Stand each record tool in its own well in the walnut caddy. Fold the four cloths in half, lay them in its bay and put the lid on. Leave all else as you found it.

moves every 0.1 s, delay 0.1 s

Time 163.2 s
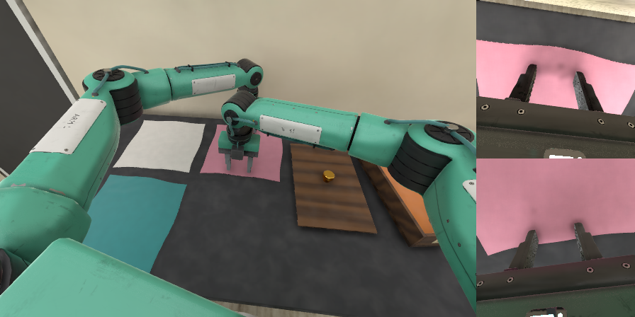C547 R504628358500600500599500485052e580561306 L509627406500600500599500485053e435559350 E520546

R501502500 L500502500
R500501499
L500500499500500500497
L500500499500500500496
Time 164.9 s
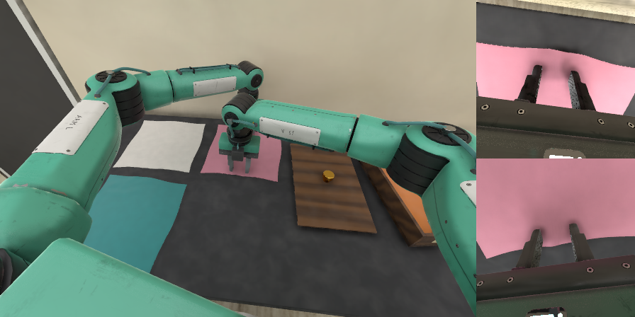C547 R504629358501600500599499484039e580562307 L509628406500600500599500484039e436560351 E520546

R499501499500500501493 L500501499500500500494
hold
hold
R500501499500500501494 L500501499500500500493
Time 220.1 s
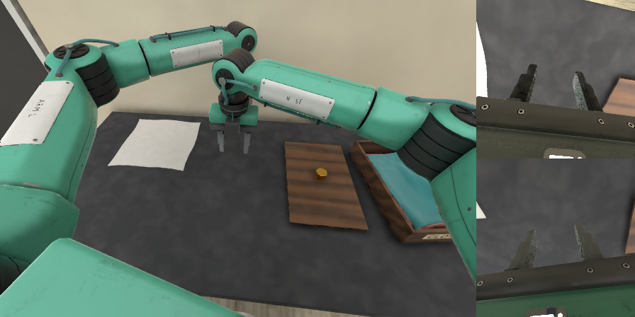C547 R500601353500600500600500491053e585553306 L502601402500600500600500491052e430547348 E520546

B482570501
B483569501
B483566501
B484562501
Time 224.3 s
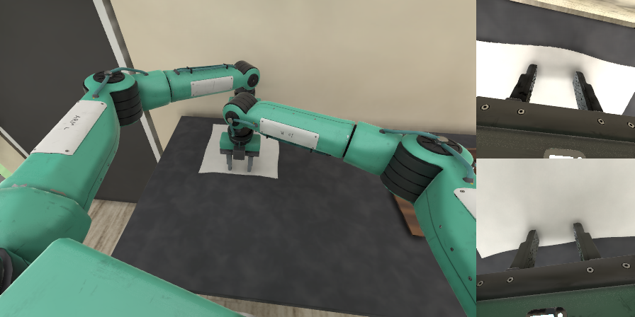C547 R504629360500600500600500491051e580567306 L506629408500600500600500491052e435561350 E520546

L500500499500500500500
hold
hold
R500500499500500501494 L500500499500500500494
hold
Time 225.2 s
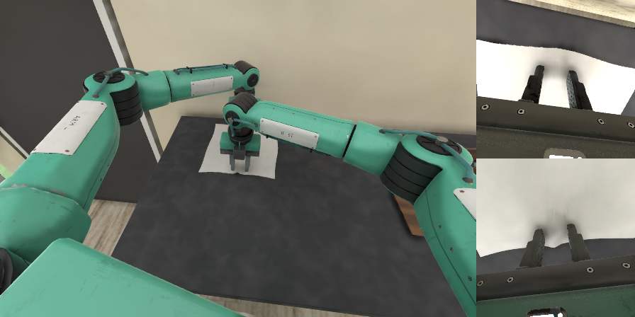C547 R504629360500600500600500490033e580567306 L506629408500600500600500490033e435561351 E520546

R500500498500500501494 L500500499500500500494
hold
hold
R500500499500500500493 L500500499501500500493
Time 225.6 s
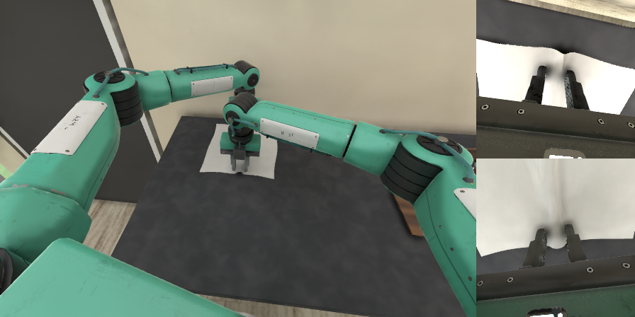C547 R505629360500600500600500490027e580567306 L506629408500600500600500490027e435561351 E520546

hold
hold
hold
R499500499501500501494 L501500499500500500494
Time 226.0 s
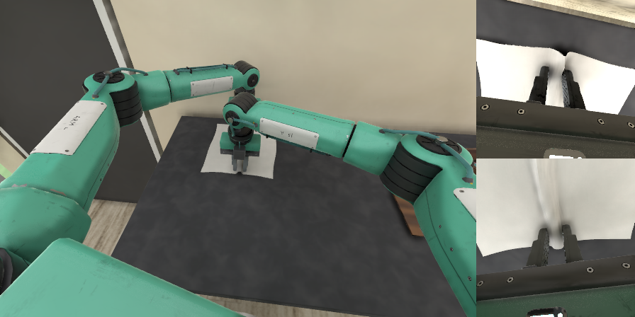C547 R505629360501600500600499490020e580567306 L506629408500600500600500490020e434561351 E520546

hold
hold
hold
R500500498500500500495 L500500499500500500495
hold
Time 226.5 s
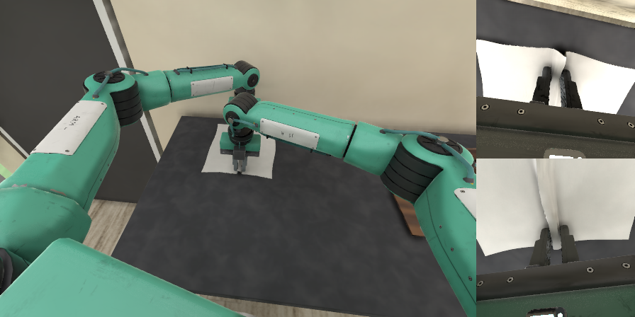C547 R504629360500600500600500490014e580567306 L506629408500600500600500491015e434561351 E520546

hold
hold
R500500499500500500496 L500500499500500500496
hold
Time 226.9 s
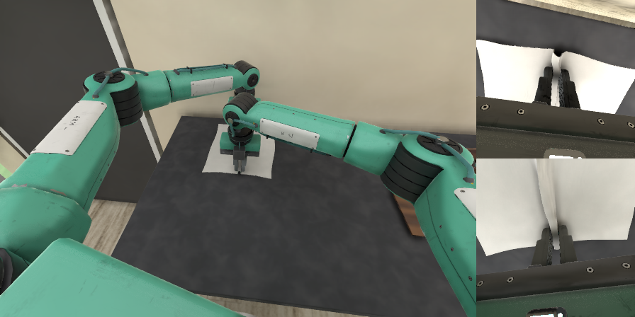C547 R504629360500600501600500490010e580567306 L506629408500600500600500491009e435561350 E520546

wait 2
R500500498500500501497 L501500499500500500497
R500500498500500501497 L501500499500500500497
R500500499500500500497 L501500499500500500497
R500500499500500500497
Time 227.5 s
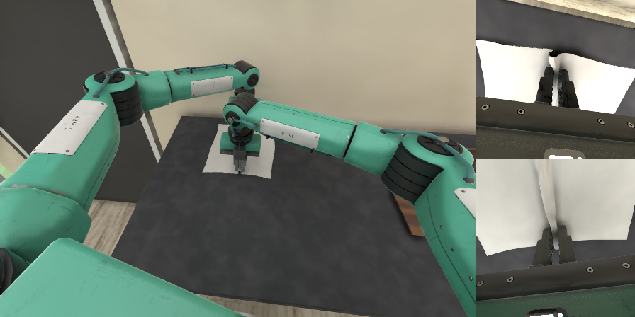C547 R505629360500600500600500490009e580567306 L506629408500600500600500491009e435561351 E520546

R500500498500500500497 L500500499501501500497
R500500498500500501497
R500500499500500500497 L501500499500500500500
R500500499500500500497
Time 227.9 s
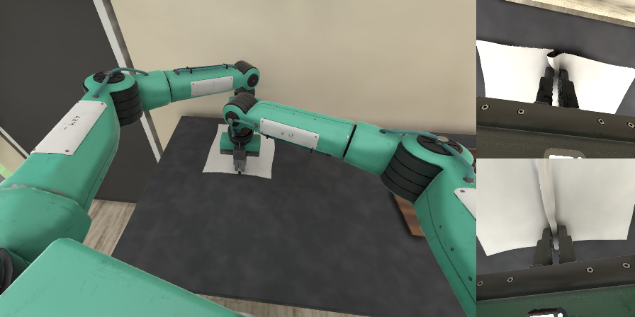C547 R505629360500600500600500490009e580567306 L506629408500600500599500490008e434561350 E520546

R500500499500500500497
R500499498
R500498498500500501495
R500497499500500501510
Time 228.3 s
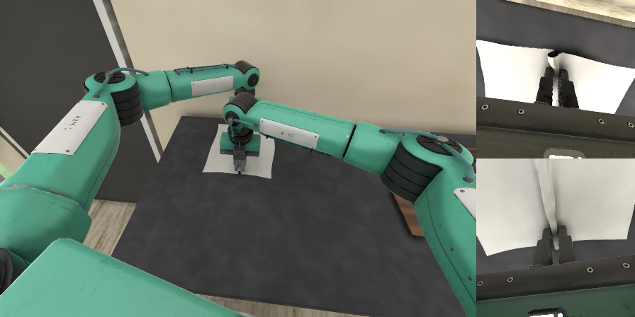C547 R504629360500600500600500490008e580567306 L506629408500600500600500490008e435561351 E520546

R500495499500500500510
R499495499500500500507
R498497499
R497499499500500500506
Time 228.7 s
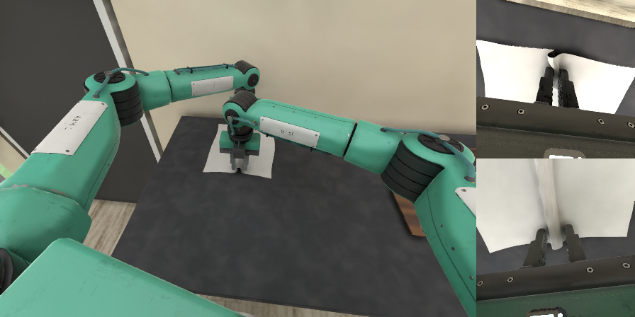C547 R504628360500600500600500490026e580567306 L506629408500600500600500490008e435561351 E520546

R496500499
R496500500
R498501500
R500501499
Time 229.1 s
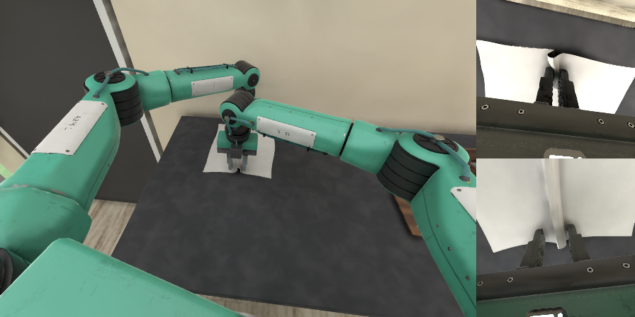C547 R502628360500600500600500490032e578567307 L506629408500600500600500490008e435561350 E520546

R501502499
R501502499
R501502499
hold
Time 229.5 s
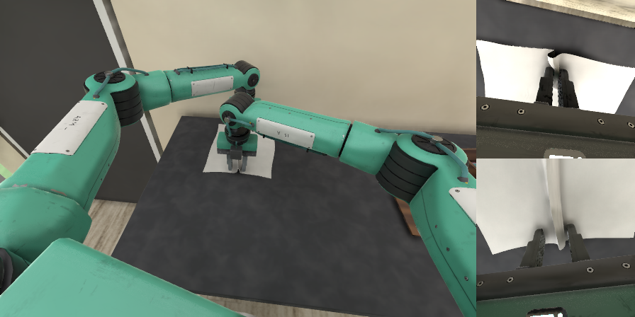C547 R502629360500600500600500490032e578567307 L506629408500600500600500490008e435561351 E520546

R501500499500500500492
hold
hold
hold
R500500499500500500494
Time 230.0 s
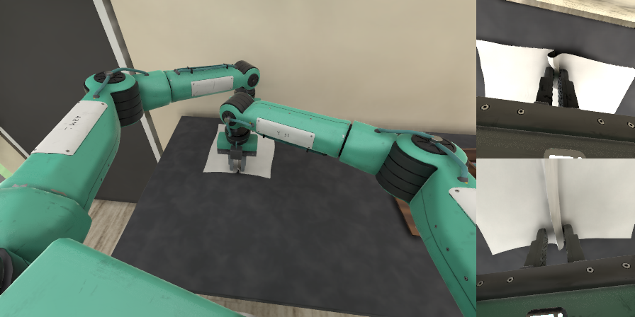C547 R502629360500600500600500490024e578567307 L506629408500600500600500490008e435561351 E520546

hold
hold
hold
R500500499500500501494
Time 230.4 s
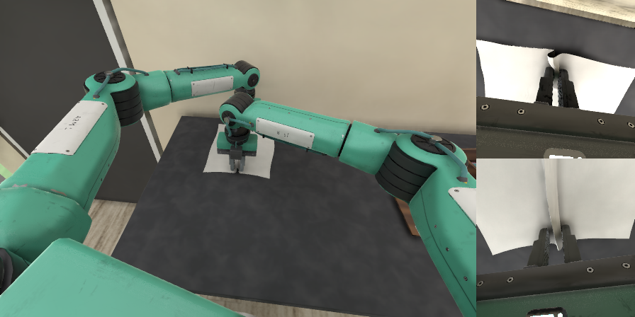C547 R502629360501600500600499490018e578567307 L506629408500600500600500490008e435561351 E520546

hold
hold
hold
R500500499500500500496
hold
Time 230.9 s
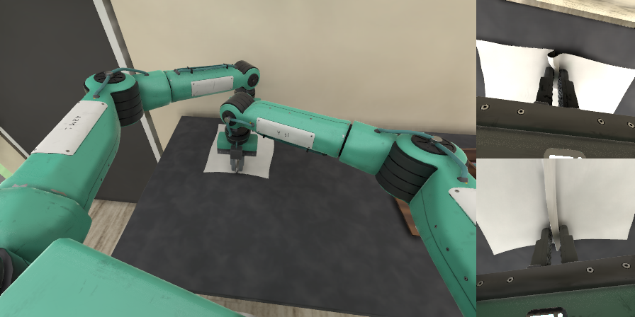C547 R502629360500600500600500490012e578567307 L506629408500600500600500490008e435561351 E520546

hold
hold
R501500498501500500497
hold
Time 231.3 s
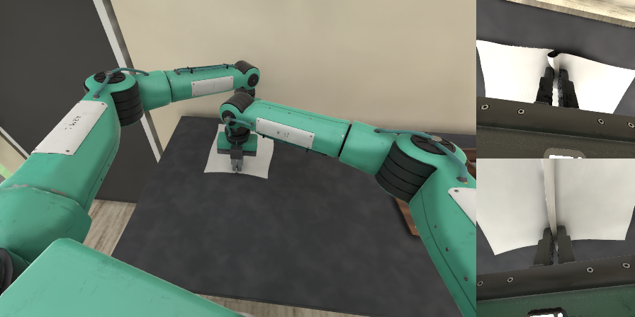C547 R502629360500600500600500490003e578567307 L506629408500600500600500490008e435561351 E520546

R500500499500500500497
R500500499
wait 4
R501499499 L500499499
R501497499 L500497498
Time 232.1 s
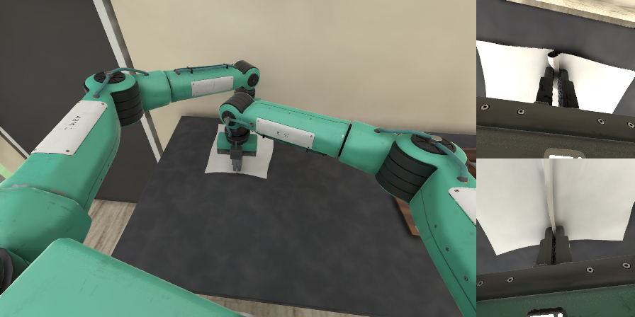C547 R502629360501600500600499490002e578567307 L506629408500600500600500490008e435561351 E520546

R500493499 L500493498
R500489498 L501489499500500500497
R500485498 L501485499
R501483499 L501482498
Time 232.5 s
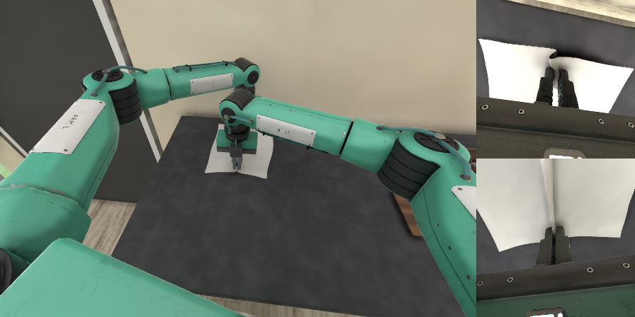C547 R502626359501600500600500490002e578566306 L506626408500600500600500490008e434560350 E520546

R501480499 L500479498
R501476499 L500476499
R500473499 L500473499
R500471499 L500471498
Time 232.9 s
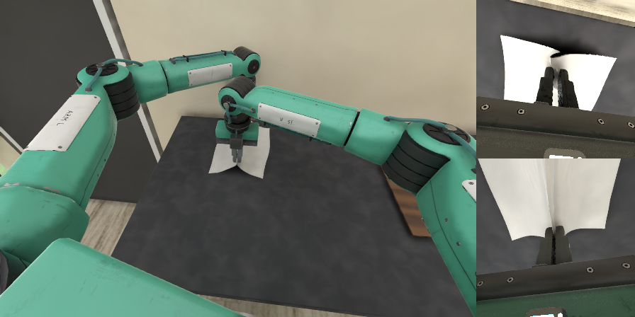C547 R502618360500600500600500490002e579562307 L506618408500600500600500490008e434557350 E520546

R500470499 L501470498e502486499
R501470499 L501470498e502485498
R501470499 L501469499e505485499
R501469498 L500469499
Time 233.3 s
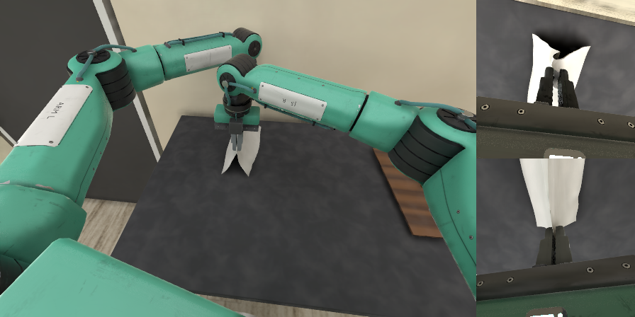C547 R502605360500600500600500490002e578555307 L506605408500600500600500490008e433550350 E520546

R501469499 L500469498
R500471499 L500471498
R500473499 L501473498
R501475498 L501475498
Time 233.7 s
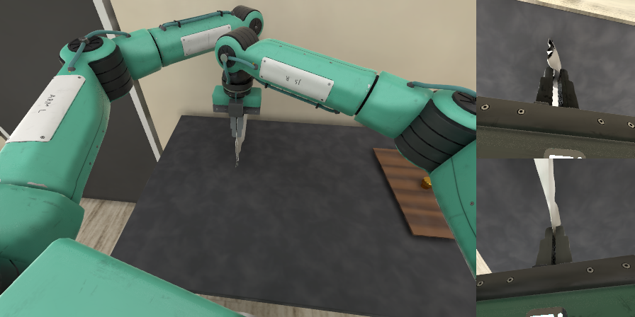C547 R502593360500600500600500490002e578548307 L506593408500600500600500490008e434544350 E520546

R501478498 L501478498
R501482499 L500481499
R500485499 L500485499
R500488499 L500488499
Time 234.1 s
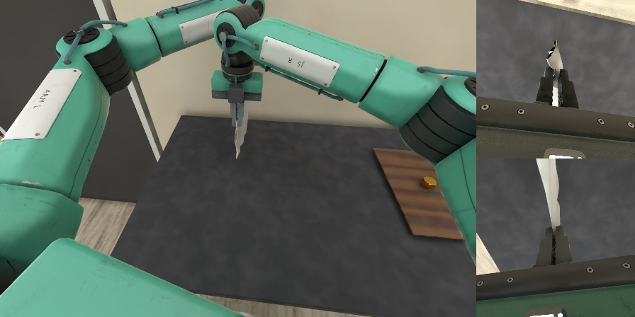C547 R502584360500600500600500490002e577543306 L506584408500600500599500490008e435540349 E520546

R500491498 L500492498
R501494498 L501494498
hold
L500498499
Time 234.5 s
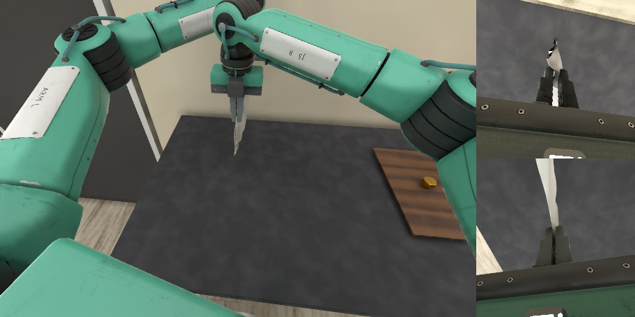C547 R502581360500600500600500490002e576541306 L506581407500600500599500490008e435539349 E520546

L500499499
hold
hold
hold
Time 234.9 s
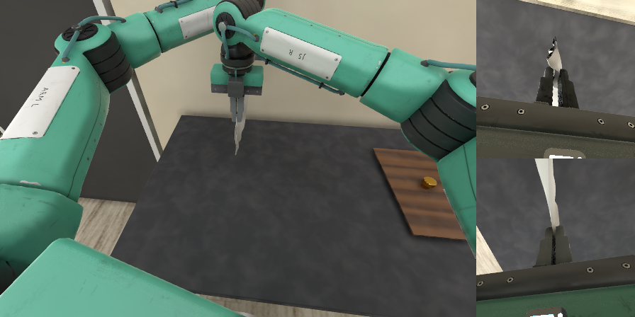C547 R502581360500600500600500490002e576541306 L506581408500600500599500490008e435539349 E520546

hold
hold
hold
hold
B500499500
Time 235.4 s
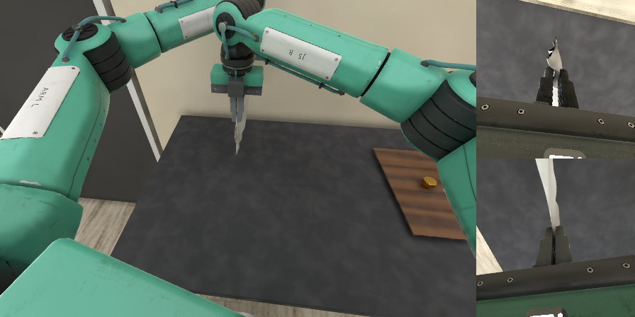C547 R502581360500600500600500490002e576541306 L506581408500600500599500490008e435539349 E520546

B501495500
B503488500
B505480500
R503499499 B507472500
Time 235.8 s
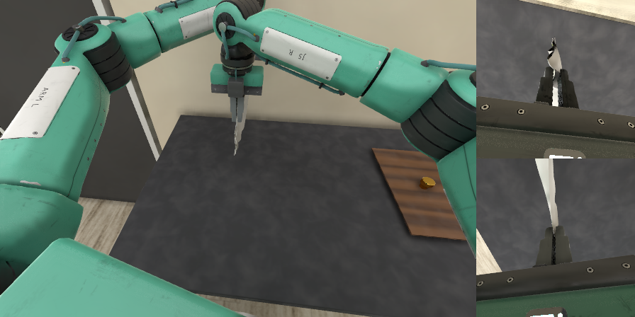C547 R503581360501600500600499490002e577541306 L506581408500600500599500490008e437539349 E520546

B508465500
B510458500
B511452499
B513446499
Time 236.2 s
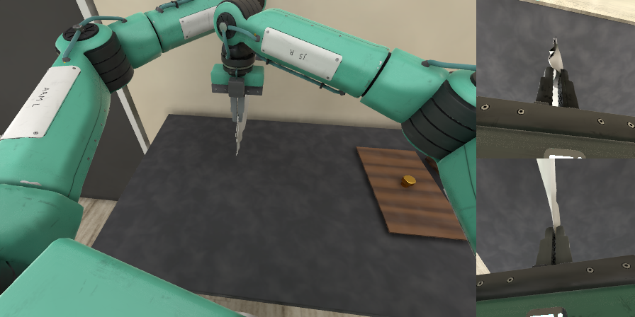C547 R503581360500600500600500490002e577541306 L506581407500600500599500490008e436539349 E520546

B514441500
B515436500
B515433499
B516431499
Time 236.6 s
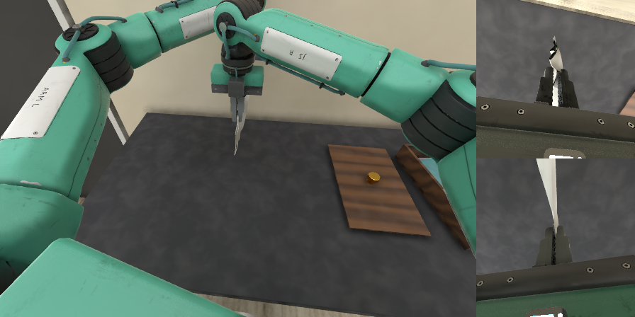C547 R503581360500600500600500490002e577541306 L506581408500600500599500490008e436539349 E520546

B517428499
B517427500
B517428499
B517428499
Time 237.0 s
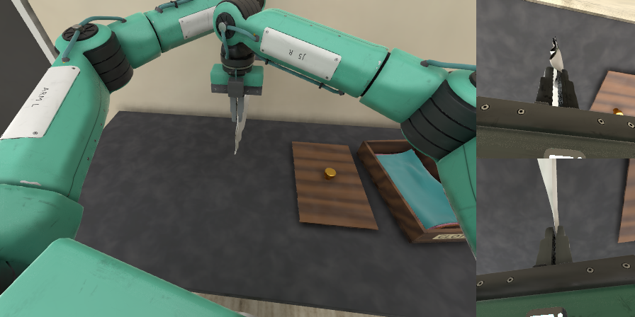C547 R502581360500600500600500490002e576541306 L506581408500600500599500490008e435539349 E520546

B517430499
B516432500
B515436500
B514439500
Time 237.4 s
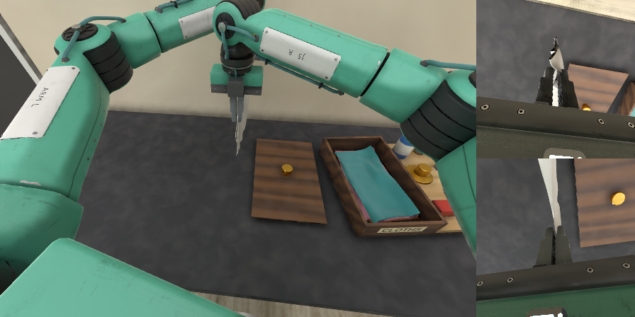C547 R502581360500600500600500490002e576541306 L506581408500600500599500490008e435539349 E520546

B513444499
B512450499
B510457499
B509463500
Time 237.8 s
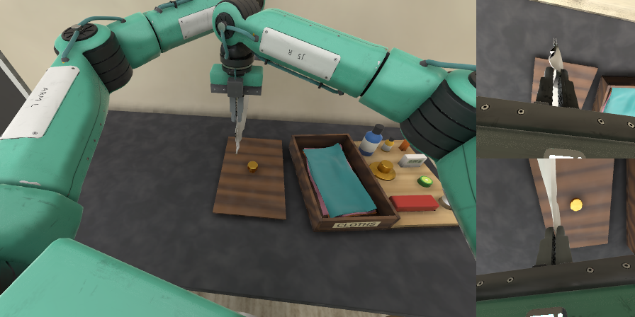C547 R502581360500600500600500490002e576541306 L506581408500600500599500490008e435539349 E520546

B507470500
B505477500
B503485500
hold
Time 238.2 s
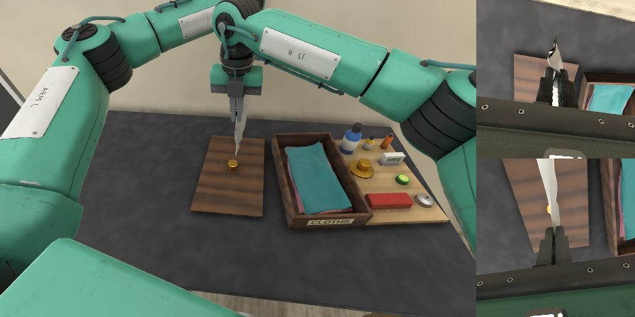C547 R502581360500600500600500490002e575541306 L505581408500600500599500490008e434539349 E520546

hold
hold
hold
hold
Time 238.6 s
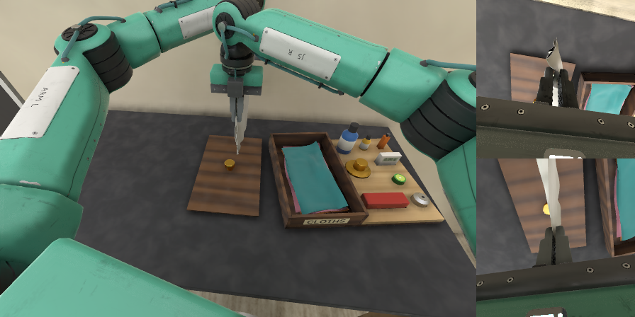C547 R502581360500600500600500490002e576541306 L506581408500600500599500490008e436539349 E520546

hold
hold
hold
hold
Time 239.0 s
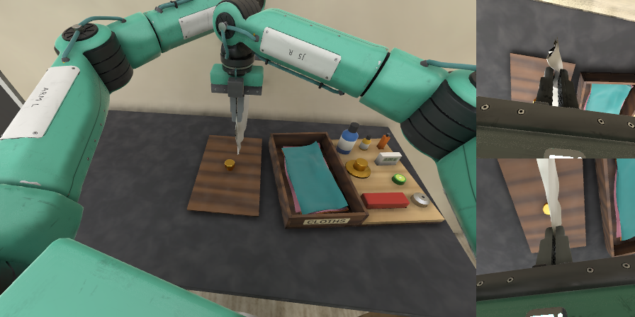C547 R502581360500600500600500490002e576541306 L506581408500600500599500490008e435539349 E520546

hold
hold
hold
hold
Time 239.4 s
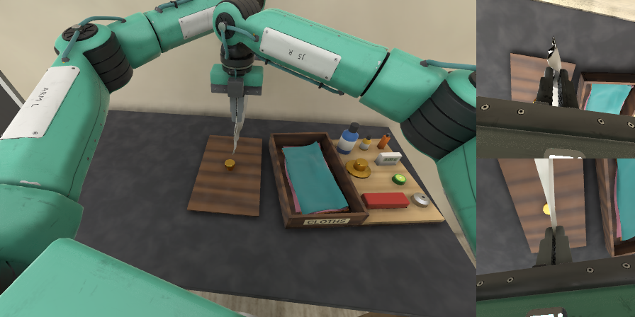C547 R502581360500600500600500490002e576541306 L506581408500600500599500490008e435539349 E520546

hold
hold
R503499497 L502499497
R505499495500501500500 L504499495501501500500
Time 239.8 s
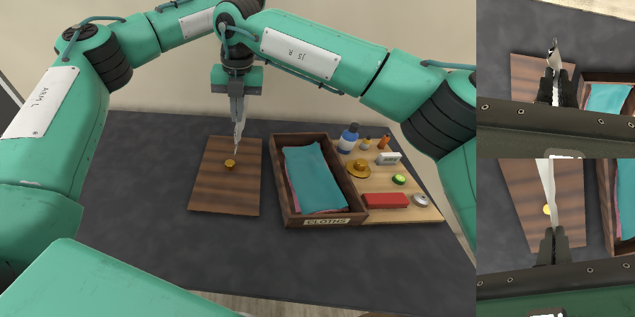C547 R502581360500600500600500490002e576541306 L506581408500600500599500490008e435539349 E520546

R508499491 L507499491
R511499487 L509498488
R515499483 L512498483
R519499480 L515498480500499500500
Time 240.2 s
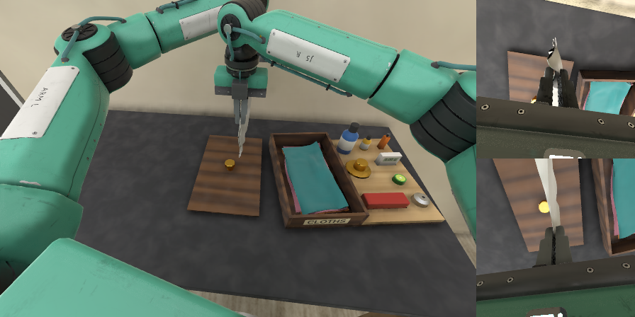C547 R505581357500600500599500489002e581542305 L508581405500600500599500489008e435539349 E520546

R522498476500499501500 L518499476
R525498473500498500500 L520499473499498500500
R528499471500497500500 L522499471499498500500e509498500
R528499470499497500500 L523499470500497500500
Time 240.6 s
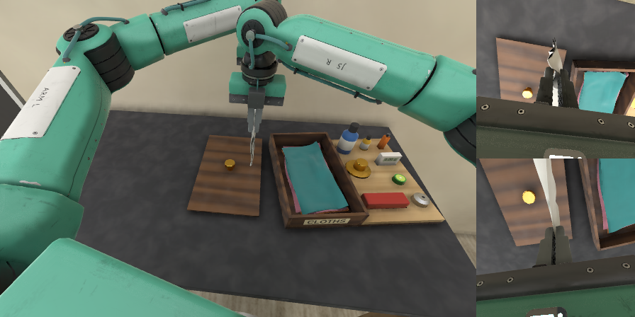C547 R514581348500600501600500491002e593542302 L515581396500600500600500491008e436539349 E520546

R527499471499497500500 L522499471500497500500
R526499473500497500500 L521498473500497499500
R524500475500497500500 L519499475500497499500
R521499477 L517499477500497500500
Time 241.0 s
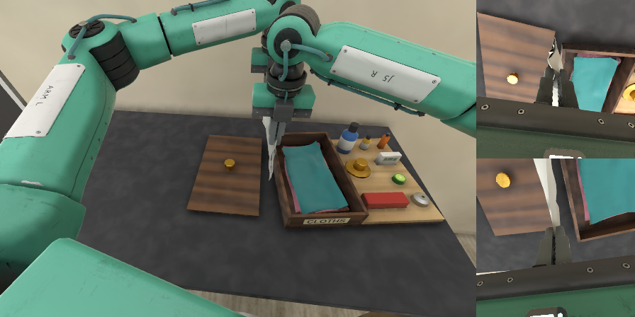C547 R525581337500600501600500495002e607543297 L524581385500600500600500495008e439538349 E520546

R518499480499498500500e520492487 L515499479
R516499482e518484486 L513499482500498500500
R514499484500498500500 L511499484
R512499486 L509499486
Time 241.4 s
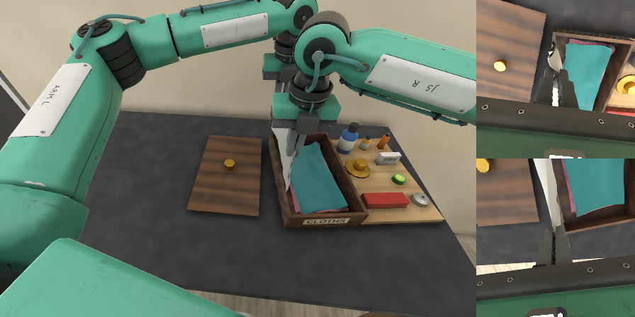C547 R532581329500600500600500498002e616541291 L530581377500600500600500498008e443537349 E520546

R510500489 L508499489499499500500
R508499492500499499500 L506499491
R505499494 L504499494500499500500
R503499496500499500500 L502499496
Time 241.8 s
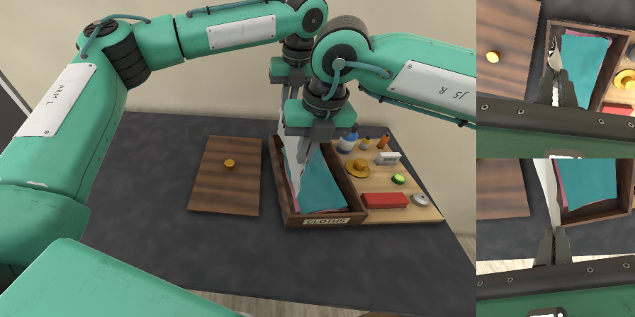C547 R537582324500600500600500499002e621541288 L534581372500600500600500500008e445537349 E520546

R501501497 L501501497e503499500
R500503498 L500503498e501500500
R499507499 L500507499e500503500
R500511499 L499511499
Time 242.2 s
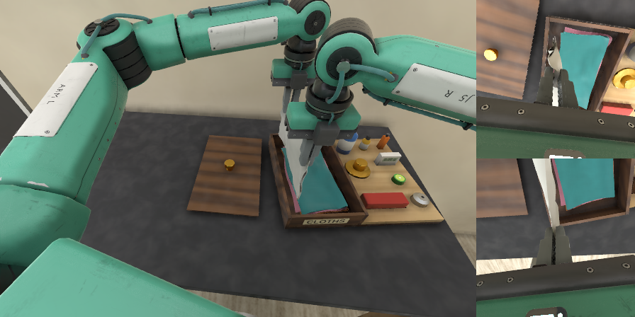C547 R538582323500600500600500500002e622541287 L535582371500600500600500500008e446537349 E520546

R500515500 L500515499
R500517500 L500517499
R500519499 L500519499
R502519499 L502519499
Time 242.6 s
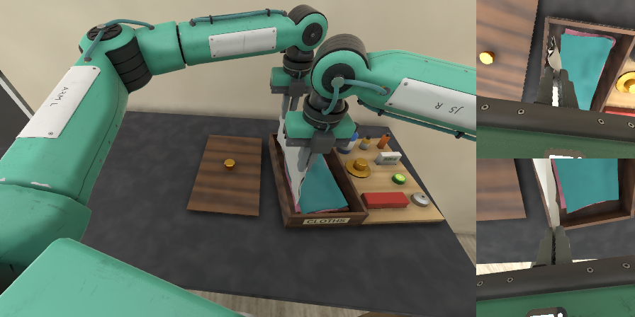C547 R538588323500600500600500500002e622544287 L535588371500600500600500500008e445540350 E520546

R507516499 L507516499
R513513499 L513513499
R517511499 L516511499
R518511500 L517510500
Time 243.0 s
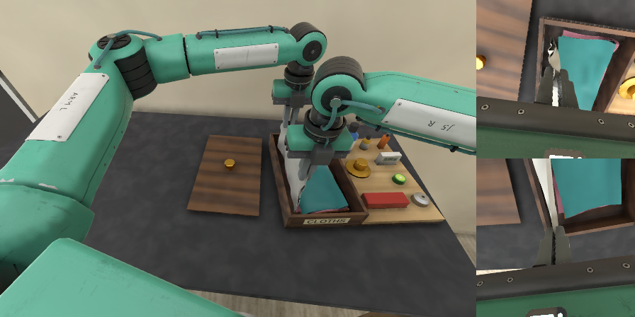C547 R540595323500600500600500500002e625549286 L537595371500600500600500500008e448543350 E520546

R517511500 L517511500
R515513500e512506490 L515513499
R514514500 L514514499
R514514500 L514514499e517507499
